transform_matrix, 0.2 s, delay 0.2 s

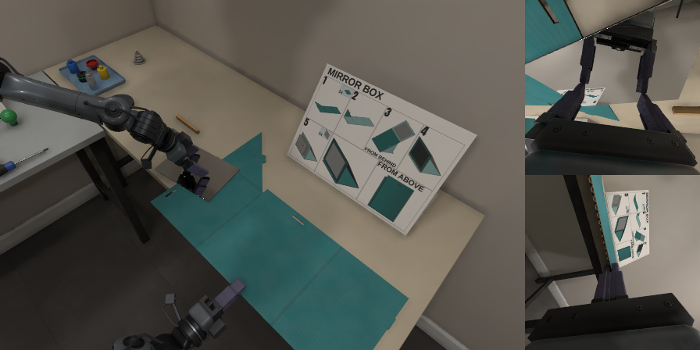R 340 -149 2, 98 21 0, 0 0 100, 2. L 433 251 23, 53 -10 -84, 18 98 0, 94. Base. Camera 216 -435 776, 36 54 -76, 83 -55 0
right matrix: -0.210 0.001 0.978 0.340 0.978 -0.003 0.210 -0.149 0.003 1.000 0.000 0.002; gripper: 0.002
left matrix: -0.831 0.176 0.528 0.433 0.147 0.984 -0.096 0.251 -0.537 -0.002 -0.844 0.023; gripper: 0.094
base: 0.000 0.000 0.000

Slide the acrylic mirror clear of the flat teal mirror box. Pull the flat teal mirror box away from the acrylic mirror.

right matrix: -0.207 0.001 0.978 0.329 0.978 -0.004 0.207 -0.210 0.004 1.000 0.000 0.002; gripper: 0.000
left matrix: -0.833 0.185 0.521 0.400 0.155 0.983 -0.100 0.244 -0.530 -0.002 -0.848 0.017
